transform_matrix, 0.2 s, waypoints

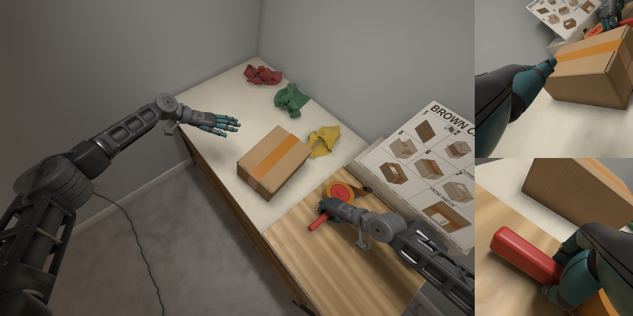R 432 -304 835, -1 0 -100, 67 74 -1, 16, tips 16 31 124, 21 62 125, 4 62 125, -12 62 122. L 643 177 960, 6 -26 -96, -23 93 -27, 28, tips 56 -104 75, 26 -141 100, 4 -153 102, -18 -144 98. Base. Head 10 62. Camera 223 11 1597, 46 8 -88, 17 -98 0
right matrix: -0.739 0.673 -0.009 0.432 0.673 0.739 -0.003 -0.304 0.004 -0.008 -1.000 0.835; gripper: 0.016; thumb: 0.016 0.031 0.124; index: 0.021 0.062 0.125; middle: 0.004 0.062 0.125; ring: -0.012 0.062 0.122
left matrix: -0.971 -0.230 0.059 0.643 -0.237 0.935 -0.264 0.177 0.005 -0.271 -0.963 0.960; gripper: 0.028; thumb: 0.056 -0.104 0.075; index: 0.026 -0.141 0.100; middle: 0.004 -0.153 0.102; ring: -0.018 -0.144 0.098
base: 0.000 0.000 0.000
head: 0.174 1.082

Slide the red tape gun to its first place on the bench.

right matrix: -0.738 0.674 -0.007 0.436 0.674 0.738 -0.006 -0.309 0.001 -0.010 -1.000 0.833; gripper: 0.002; thumb: 0.016 0.039 0.122; index: 0.021 0.057 0.124; middle: 0.004 0.060 0.124; ring: -0.012 0.061 0.122
left matrix: -0.971 -0.230 0.059 0.643 -0.237 0.935 -0.265 0.177 0.006 -0.271 -0.962 0.960; thumb: 0.055 -0.104 0.074; index: 0.027 -0.144 0.096; middle: 0.005 -0.153 0.103; ring: -0.018 -0.145 0.097
